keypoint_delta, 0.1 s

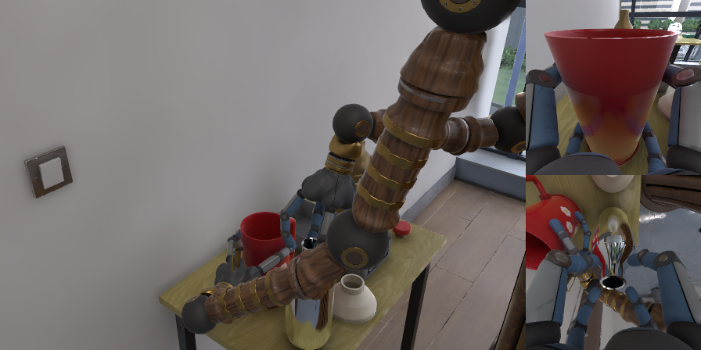R 104 701 896, -27 93 -23, -4 -25 -97, 77, tips 0 -48 179, 49 0 179, 0 49 179, -49 0 179. L -1 869 1047, 50 18 84, 67 -69 -25, 165, tips 0 93 180, 90 -5 180, 6 -91 180, -88 6 180. Base. Camera 981, 0 50 87, 100 1 0

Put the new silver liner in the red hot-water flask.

R500506500499494480501505522t500512500i488500500m500488500r512500500 L499502499490507504511488498t504467501i448532492m467553493r549467492
